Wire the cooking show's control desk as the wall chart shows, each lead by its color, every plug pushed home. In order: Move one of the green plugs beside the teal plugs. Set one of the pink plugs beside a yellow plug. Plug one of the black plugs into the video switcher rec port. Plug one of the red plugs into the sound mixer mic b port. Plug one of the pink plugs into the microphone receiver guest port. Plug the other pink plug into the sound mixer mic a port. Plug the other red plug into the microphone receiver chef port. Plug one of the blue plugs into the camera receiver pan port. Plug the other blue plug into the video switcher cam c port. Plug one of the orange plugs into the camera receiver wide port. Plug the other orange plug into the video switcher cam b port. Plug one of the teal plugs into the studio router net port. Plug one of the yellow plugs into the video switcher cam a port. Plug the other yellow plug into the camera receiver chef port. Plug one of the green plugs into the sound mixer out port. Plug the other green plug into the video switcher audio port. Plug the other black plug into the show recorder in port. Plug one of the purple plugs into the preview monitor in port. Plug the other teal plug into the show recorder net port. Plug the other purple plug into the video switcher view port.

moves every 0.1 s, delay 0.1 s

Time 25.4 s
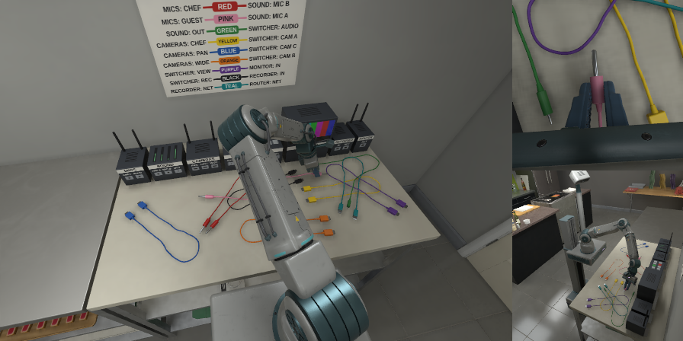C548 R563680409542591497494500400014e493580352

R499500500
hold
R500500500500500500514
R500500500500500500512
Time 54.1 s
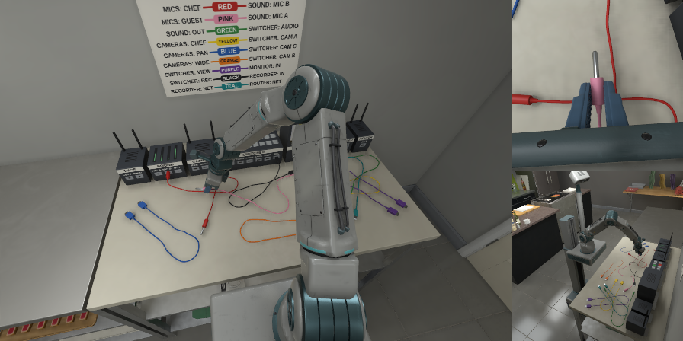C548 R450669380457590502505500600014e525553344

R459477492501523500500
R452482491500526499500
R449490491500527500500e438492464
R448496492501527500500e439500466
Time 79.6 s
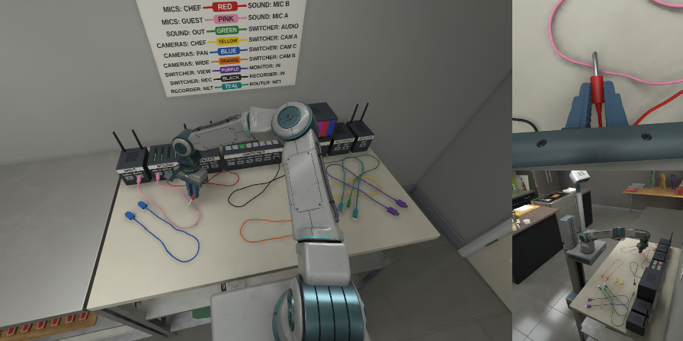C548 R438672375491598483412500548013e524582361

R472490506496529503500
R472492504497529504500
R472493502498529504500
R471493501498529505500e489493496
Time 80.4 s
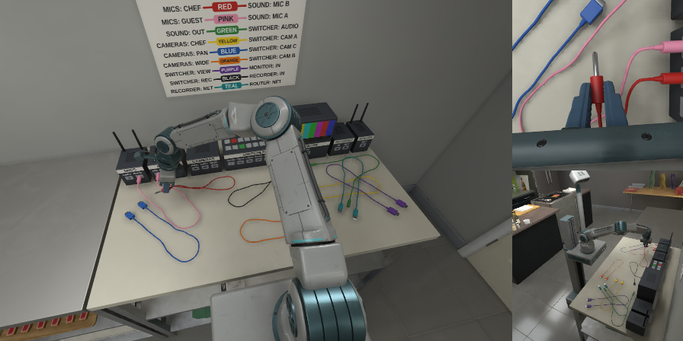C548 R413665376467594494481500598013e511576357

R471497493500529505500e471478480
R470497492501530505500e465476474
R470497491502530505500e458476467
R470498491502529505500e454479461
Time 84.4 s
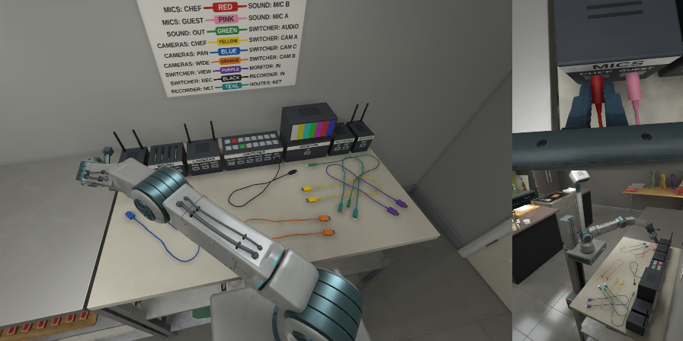C548 R371673392489582556598500520013e451597321

R501500498
hold
hold
R501500498500500500515
R501500498500500500511
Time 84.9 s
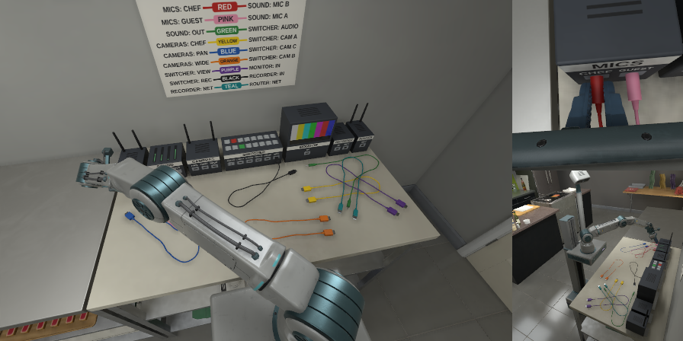C548 R370673392488582556598500520013e451595320

hold
hold
R500495498
R502487494
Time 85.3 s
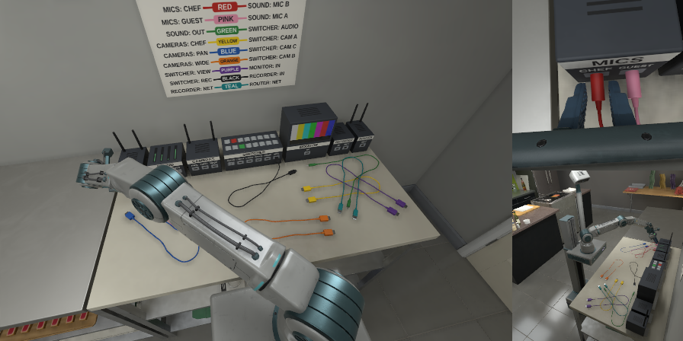C548 R371673391488582556598500520024e451595320

R506479489499496500508
R513476484498490499500
R520477479496483498506e527446504
R526483474495477498500
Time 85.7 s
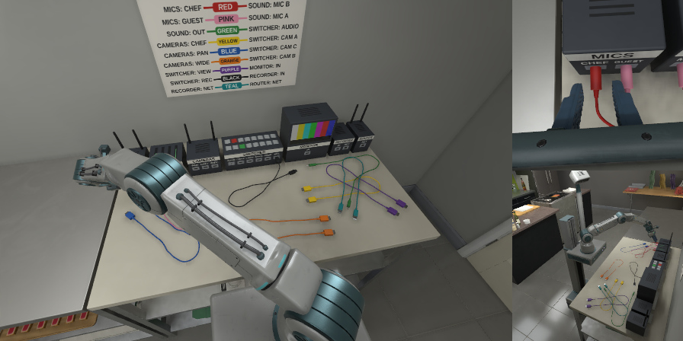C548 R373666387485583554596500527032e454582319

R530490470494474497500
R532495467494473496500
R529502469494473496500
R524509474494475496500
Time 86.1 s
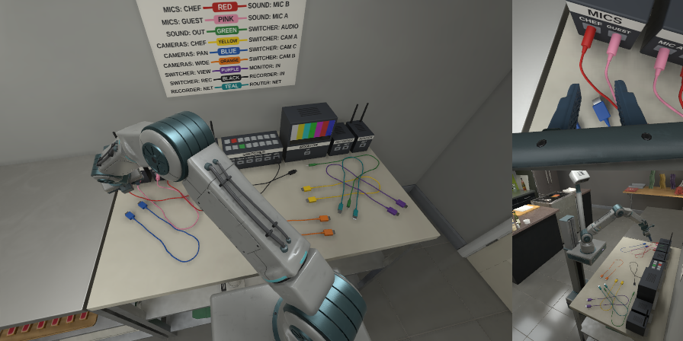C548 R386660375471587540580499560038e470561322

R515515483496480497500
R504519494497487498500
R498517500498493498500
hold
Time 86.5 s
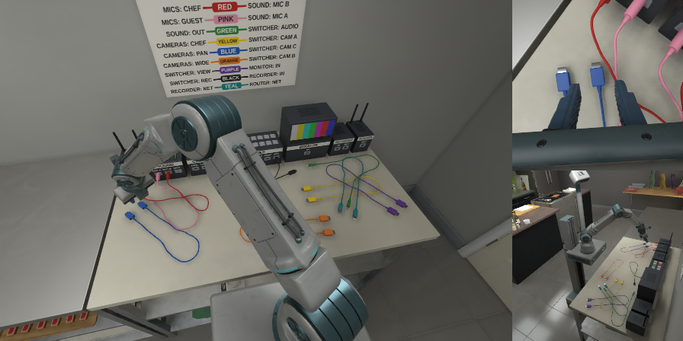C548 R392666367465590526559500581038e479559329

hold
hold
hold
R498507502500499500496
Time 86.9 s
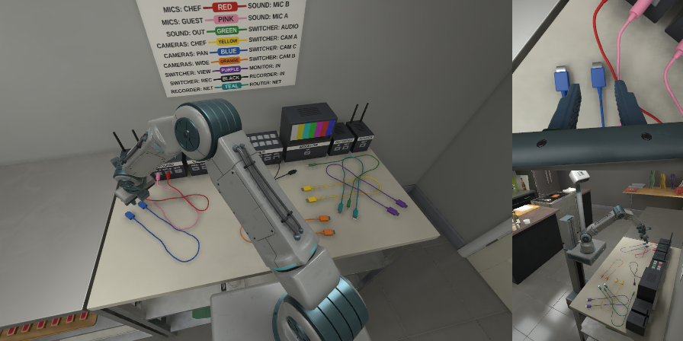C548 R392668367466591524557500582038e479561331

R496515503
R495524504500499500500
R494528504500498500500
R495525503
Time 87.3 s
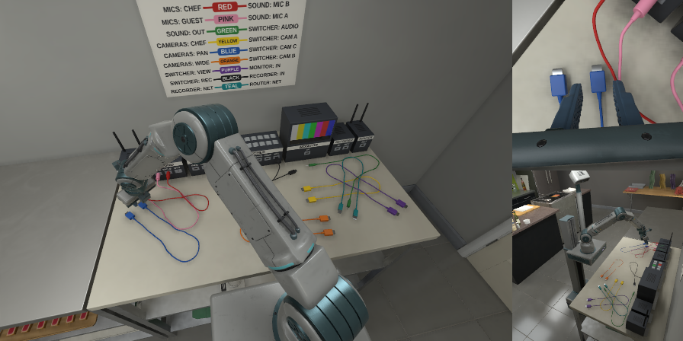C548 R390674369465591524556500583034e476565333

R497518503
R499511501
R500506500
hold
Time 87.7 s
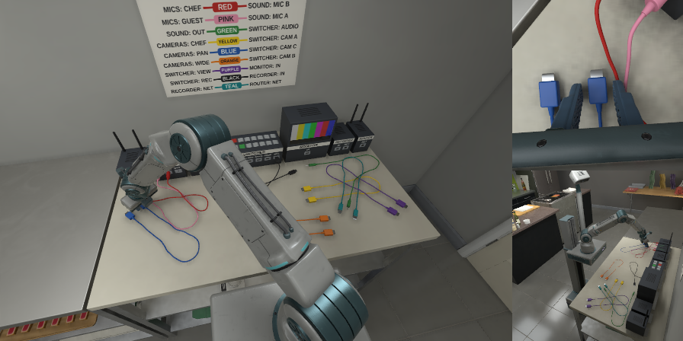C548 R389682370465591523555500584034e473571334

hold
hold
R501502500500500500466
hold
hold
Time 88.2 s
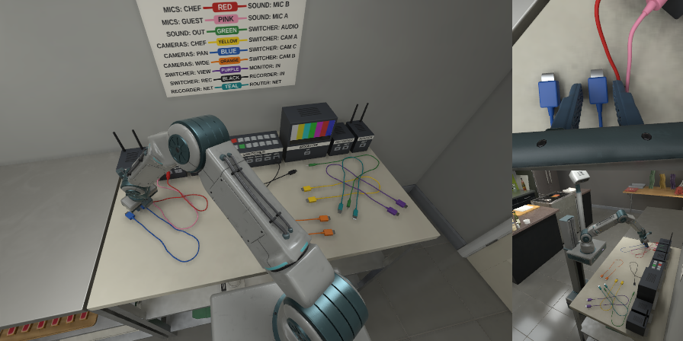C548 R389682370465591524555499584029e472571334

R500501500
R500498500
R500492500
R500483500e509492503
R500475500
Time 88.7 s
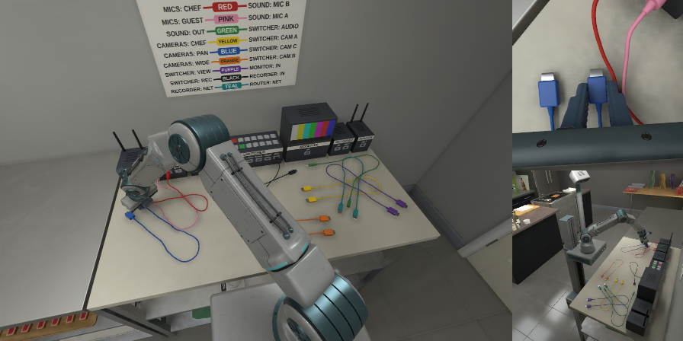C548 R389681370465591524555500584020e473571334

R501475501
R500480500
R500488499
hold
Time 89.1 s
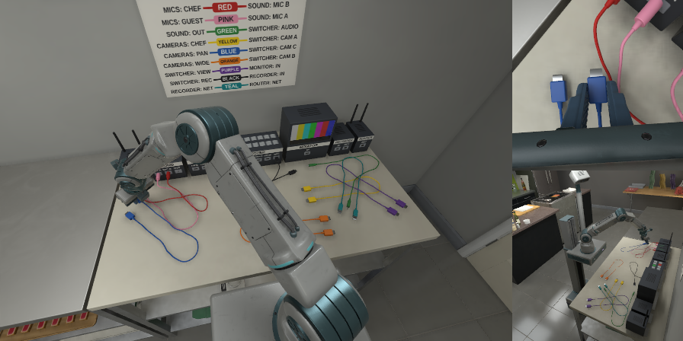C548 R389672370465591523555500584020e477566334

R500499500
hold
hold
R508493502500504500500
R517486505500508500500
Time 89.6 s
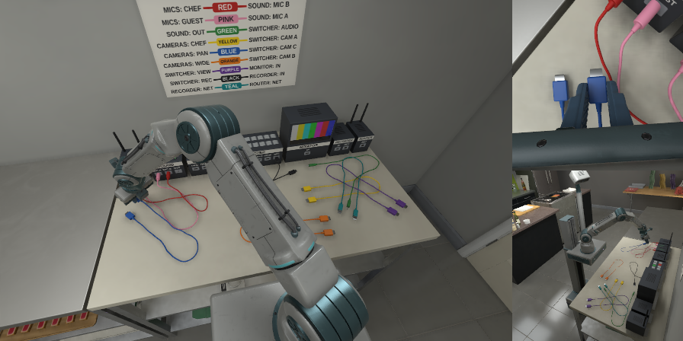C548 R389670369465591523555500584020e477565334

R528479508500512500500
R539477511500516500500
R550481513500520500500
R557489515500523499500
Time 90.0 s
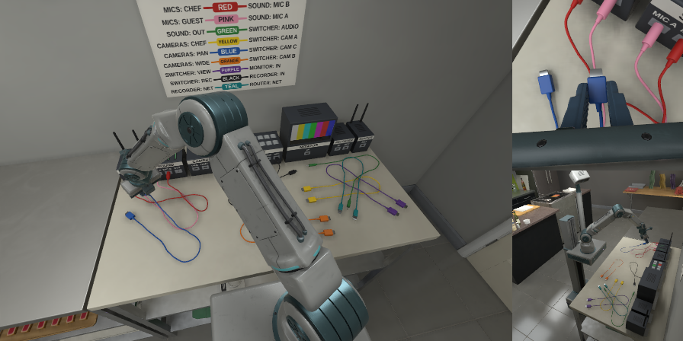C548 R400663373469590529569500573020e483555329

R559499516500523499500
R559506518501523499500
R554512525501523499500e501497497
R545517532500521499500
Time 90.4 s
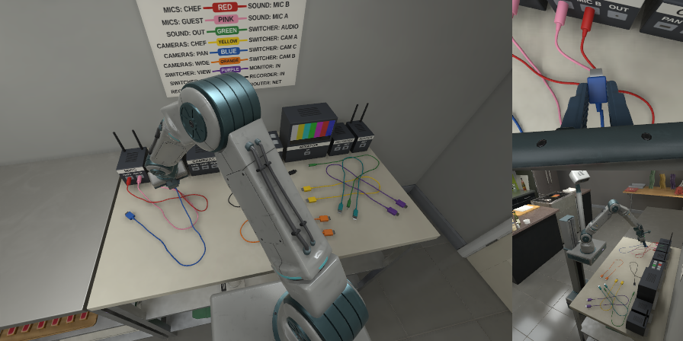C548 R425661380481590538589499545020e487546321

R526522538500516500500
R507523538500510500500
R497518530500505500500
R496511520501502500500
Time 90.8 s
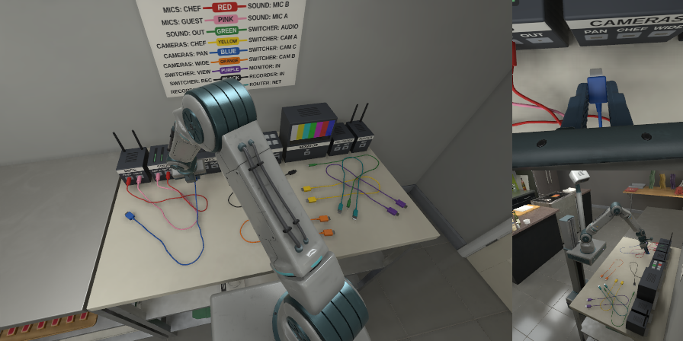C548 R437670396492591541598499522020e485553328

R498505509501501500500
R499501502
hold
hold
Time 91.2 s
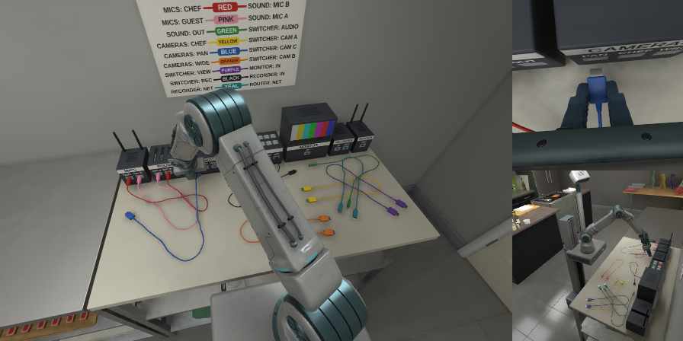C548 R436673401493590542598499520020e484558332

R500500503
R499500505500501500500
R499500506
R499500505
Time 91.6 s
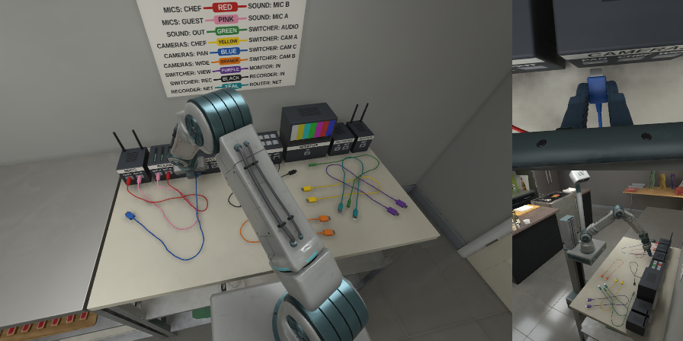C548 R436673402493590542598499519020e484558332

R499500505
R500500505
R499499507
R499499509
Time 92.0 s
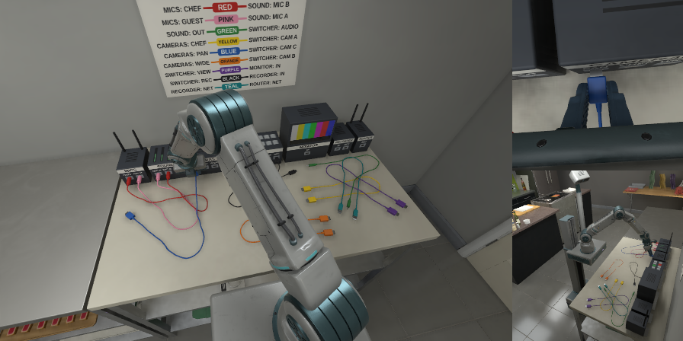C548 R435673404493590542598499519020e484559334

R498500512
R498500513
R498500510
hold
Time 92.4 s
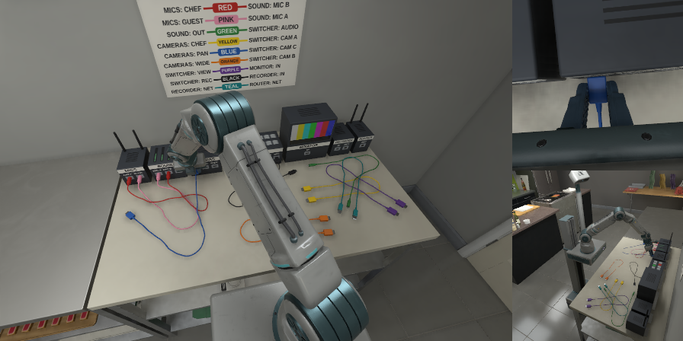C548 R435673407494591541598498519020e485561337

R499500504
R500500500
R501500499
R501500499
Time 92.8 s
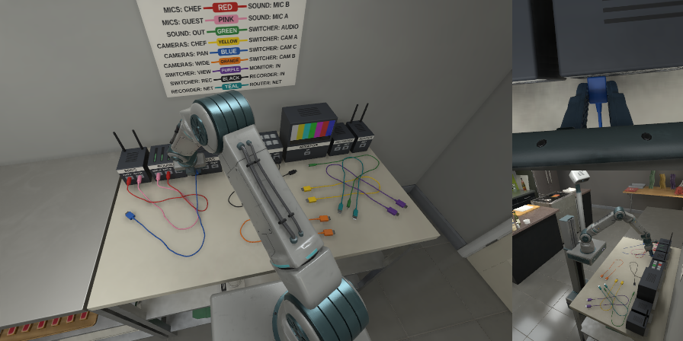C548 R435673406493591542598499519020e485560335

hold
hold
R501499500500500499514
R501499500500500499510
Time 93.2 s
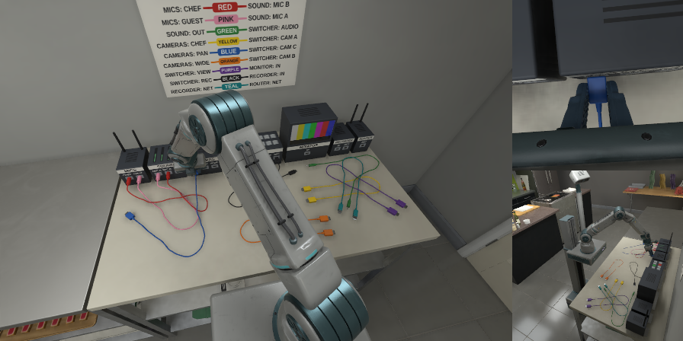C548 R435673406493590542598499520020e484560335

hold
R500500499
R500496497
R500487493
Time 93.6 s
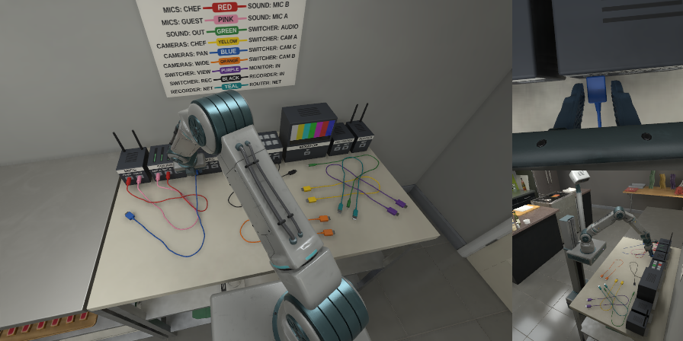C548 R435673405493590542598498520030e484560335

R497479488500498501503
R488475482500495501500
R478476475500491500504
R469479469500487500500
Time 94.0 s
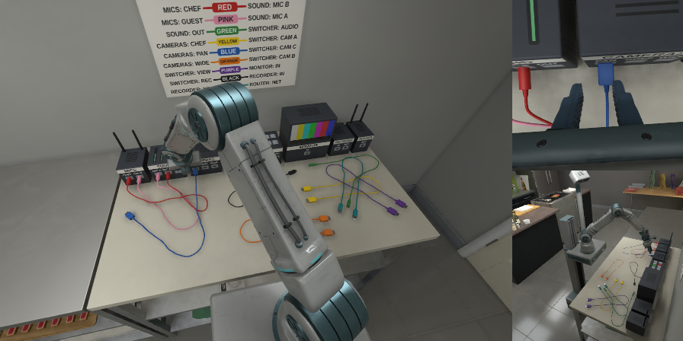C548 R432664399490590542597499525037e486554330

R462485464499485500500
R457491460499484500500e495497491
R454497458500483500500
R454501457500482500500
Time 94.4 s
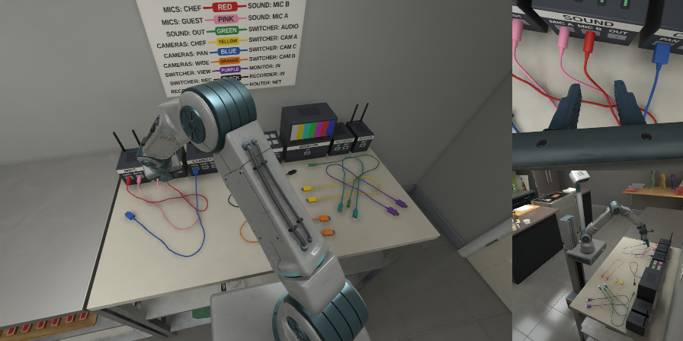C548 R415658383481591538589499546037e485550325

R454503457499483500500
R454505457499483501500
R455509460500483501500
R459513465500483500500
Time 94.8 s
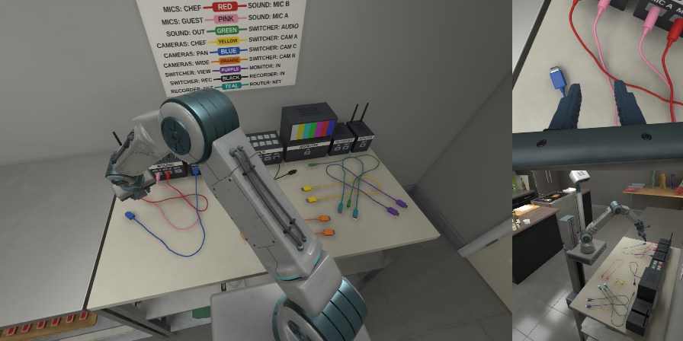C548 R395660364472591531574500568037e478552321

R469517475499486500500
R483519491499490501500
R493515500500494501500
R498507502
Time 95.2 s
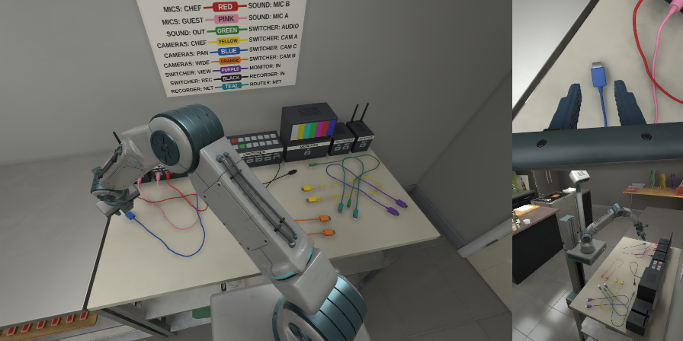C548 R384667356466591525560500580037e472559322

R500502500
hold
hold
R499506502500499500497
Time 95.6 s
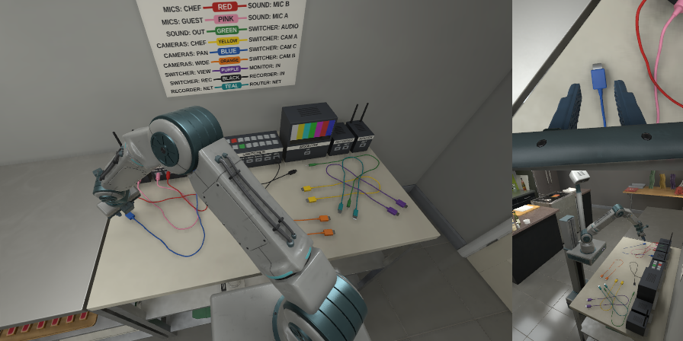C548 R384668356466591525559500581037e471561323

R497514503500498500500
R496523504500497500500
R495528504500497500500
R496525503500498500500e492519508
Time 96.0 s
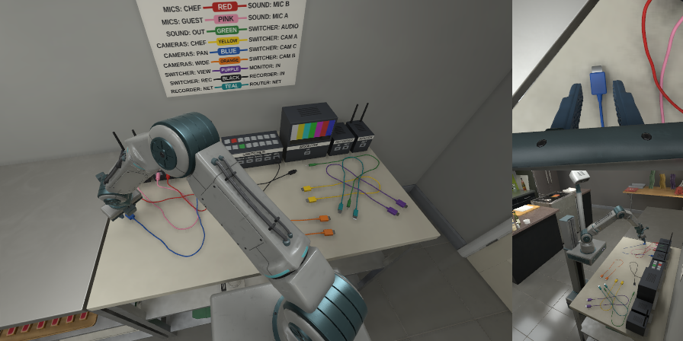C548 R382675357465591524556500583034e469565325

R497518502
R499510501
R500506500
hold
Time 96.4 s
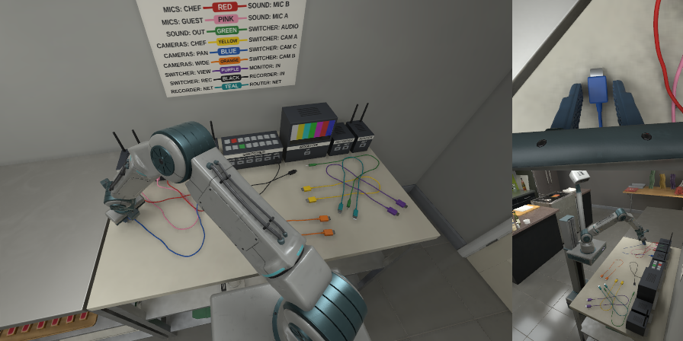C548 R381683358465591523555500583034e466571327

hold
R500501500500500500466
hold
hold
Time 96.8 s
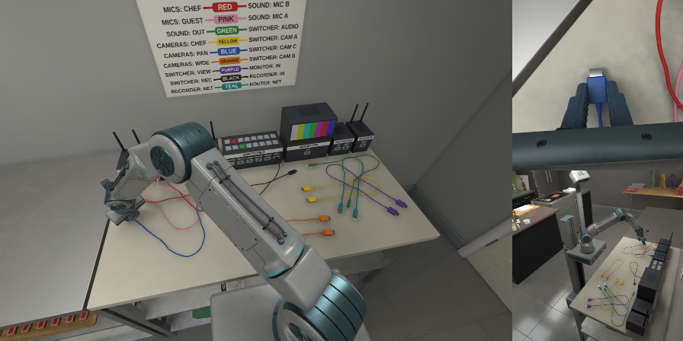C548 R381683358464591523555500583020e466571327

hold
R501499501
R501494501
R500487500
R500479500
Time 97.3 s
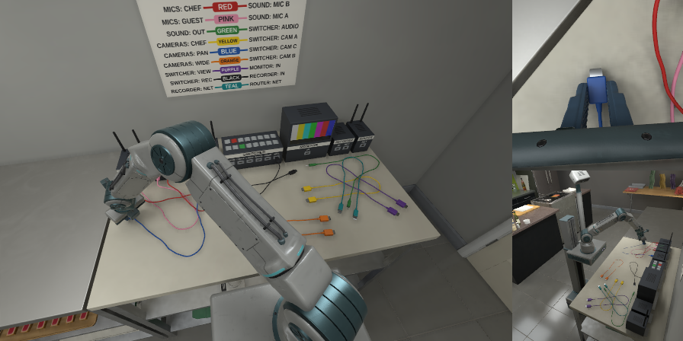C548 R381681358465591523555500583020e467571327

R500475500
R500478500
R500484500
R500491500
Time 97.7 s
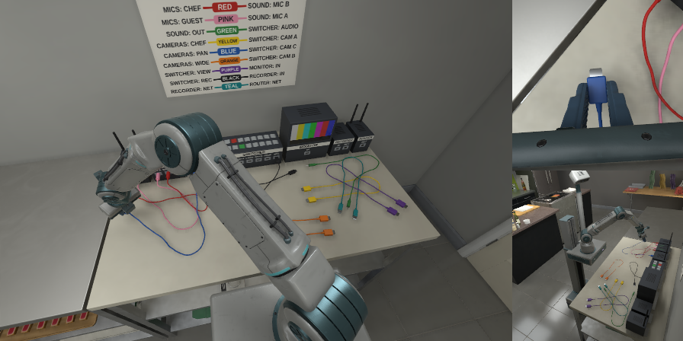C548 R381672358465591523555500583020e470566327

R500497500
hold
hold
R508494502500501500500
R517488505500503500500
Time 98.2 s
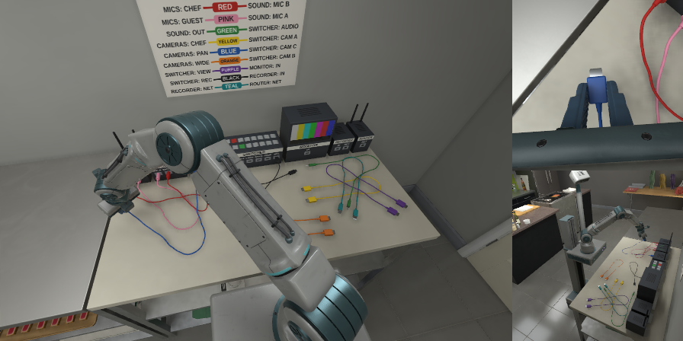C548 R381670358465591523555500583020e471565327

R528480509500505500500
R538477512500507500500
R548480515500508500500
R554486516499509499500
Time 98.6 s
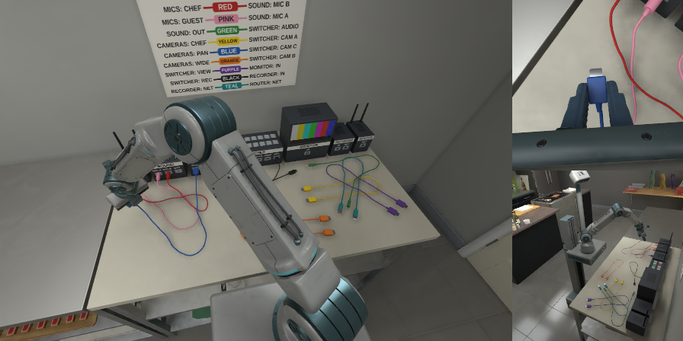C548 R393663361466590526561500579020e478555325

R557493517499510499500e530478497
R558497518500510500500e527481497
R559500518500510500500
R558501517500509499500
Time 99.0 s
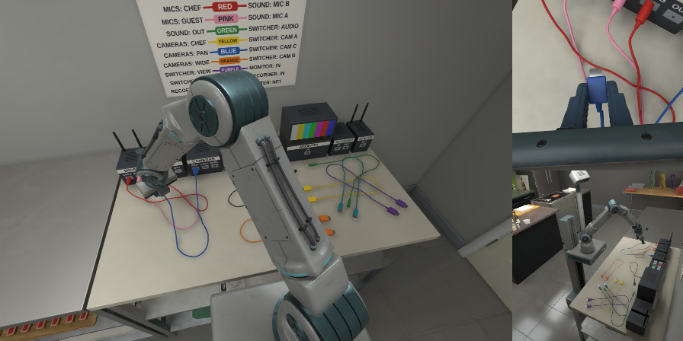C548 R417659369470591530572500570020e491545323

R558502518500509499500
R558502518500510500500
R558503518500510500500
R558503518500509500500
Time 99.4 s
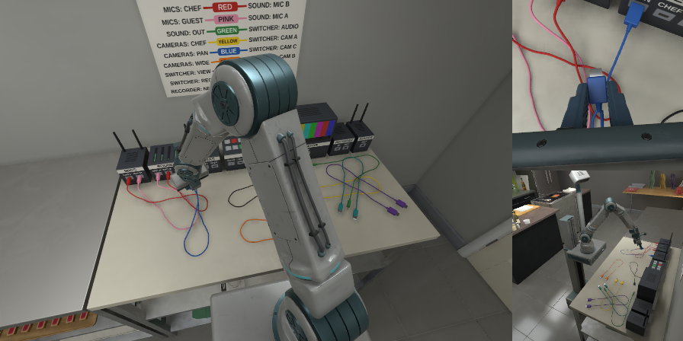C548 R442660377475591534581500559020e500539321

R558503518499509499500
R558502518500510499500
R558502518500510500500
R558503517500509500500
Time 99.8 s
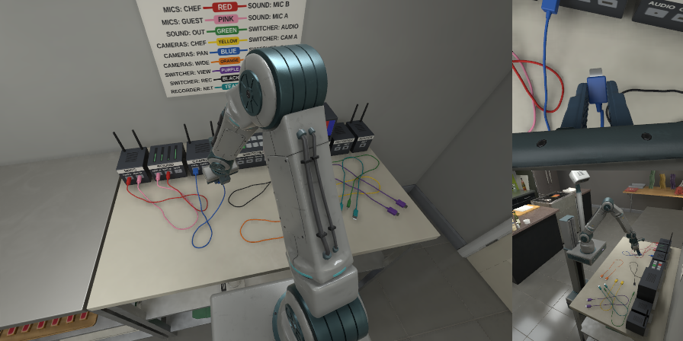C548 R467661386480591537588500547020e509537322

R559503519500509500500
R557504520500510500500
R551508526500510500500
R543513533500510499500
